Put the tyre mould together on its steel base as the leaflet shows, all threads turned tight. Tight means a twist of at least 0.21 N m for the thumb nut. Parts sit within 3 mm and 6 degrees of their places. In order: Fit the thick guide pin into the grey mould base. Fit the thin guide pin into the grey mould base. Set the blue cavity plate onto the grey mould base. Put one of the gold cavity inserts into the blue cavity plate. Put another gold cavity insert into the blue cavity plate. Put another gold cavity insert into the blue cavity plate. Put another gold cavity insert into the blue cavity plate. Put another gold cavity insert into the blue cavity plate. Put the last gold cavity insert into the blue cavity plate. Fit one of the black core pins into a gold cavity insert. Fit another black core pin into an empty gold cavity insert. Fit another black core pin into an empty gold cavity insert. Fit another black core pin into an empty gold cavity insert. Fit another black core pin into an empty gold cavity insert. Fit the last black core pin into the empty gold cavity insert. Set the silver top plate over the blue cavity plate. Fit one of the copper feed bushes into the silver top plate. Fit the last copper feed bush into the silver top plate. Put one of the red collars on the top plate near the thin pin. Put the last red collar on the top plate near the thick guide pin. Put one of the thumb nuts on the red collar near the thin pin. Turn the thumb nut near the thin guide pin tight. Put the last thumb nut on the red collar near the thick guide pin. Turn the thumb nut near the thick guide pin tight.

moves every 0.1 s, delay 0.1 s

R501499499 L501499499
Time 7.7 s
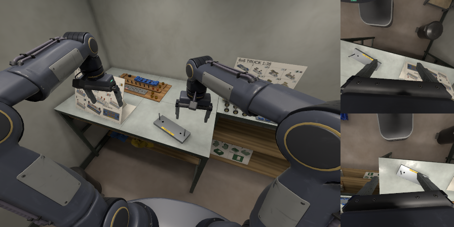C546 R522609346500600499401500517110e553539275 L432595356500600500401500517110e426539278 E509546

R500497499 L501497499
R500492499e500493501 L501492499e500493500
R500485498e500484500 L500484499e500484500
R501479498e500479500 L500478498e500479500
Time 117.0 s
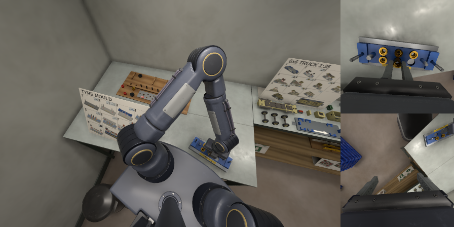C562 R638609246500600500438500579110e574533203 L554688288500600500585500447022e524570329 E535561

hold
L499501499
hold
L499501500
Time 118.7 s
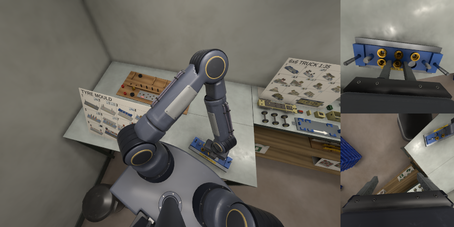C562 R638609246500600500438500579110e574533203 L554692288501600500584499447032e526572328 E535561

L499489499e494496504
L498478500
L495466503
L490462510500499500500
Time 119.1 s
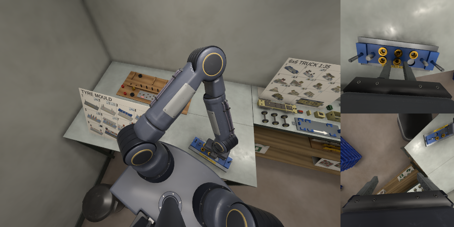C562 R638609246500600500438500579110e574533203 L554687288501600500584499446032e523569329 E535561

L481469521500498500500
L473479531500496500500
L468490537500495500500
L465496541500493501500
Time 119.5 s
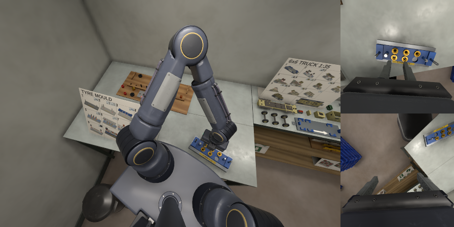C562 R638609246500600500438500579110e574533203 L547674296501600500586499449032e507559334 E535561

L464499542500492501500
L464500540500492500500
L464500540500492500500
L463499540500492500500
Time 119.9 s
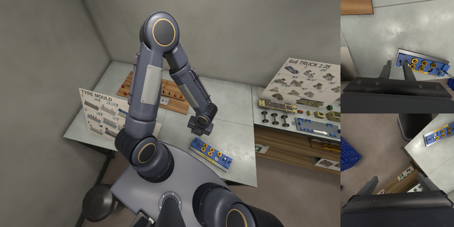C562 R638609246500600500438500579110e574533203 L532673314501600500591499459032e488555340 E535561

L464500539500491500500
L463500540500491500500e458498500
L463500540500491500500e460499498
L462500539500490500500e464498495
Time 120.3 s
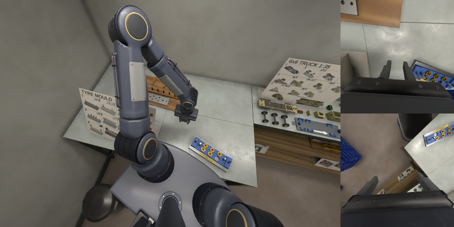C562 R638609246500600500438500579110e574533203 L517673332501600499596499471032e468553341 E535561

L463499538501490501500e469498493
L461499538501490501500
L461500537500490500500
L461500537500490500500
